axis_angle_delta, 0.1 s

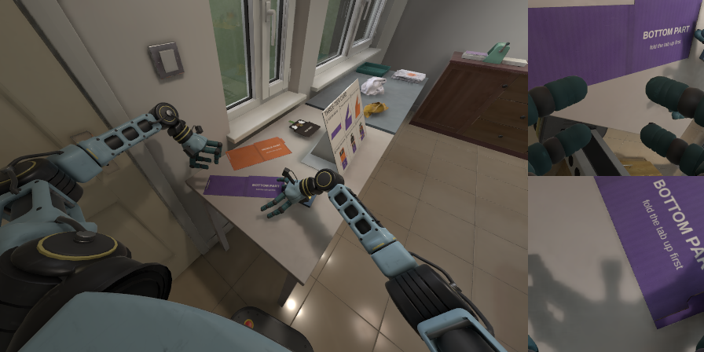R 498 166 33, -8 74 -67, 100 2 -9, 112, tips 19 -79 123, 19 78 123, -19 79 123, -19 -78 123. L 484 397 122, 20 -50 -84, 31 -78 54, 33, tips 19 25 110, 19 -25 109, -19 -25 109, -19 25 109. Base. Head 25 47. Camera 126 36 571, 62 28 -73, 42 -91 0

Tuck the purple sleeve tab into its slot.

right position: 0.2 -0.4 0.0; rotation: 0.02 1.00 -0.08 0.1; thumb: 0.0 -0.1 0.0; index: 0.0 0.0 0.0; middle: 0.0 -0.1 0.0; ring: 0.0 0.0 0.0
left position: -0.2 0.5 -0.5; rotation: 0.90 0.44 -0.01 1.5; gripper: 3.4; thumb: 0.0 -0.1 0.0; index: 0.0 0.0 0.0; middle: 0.0 -0.1 0.1; ring: 0.0 0.0 0.0
base: 0.0 0.0 0.0
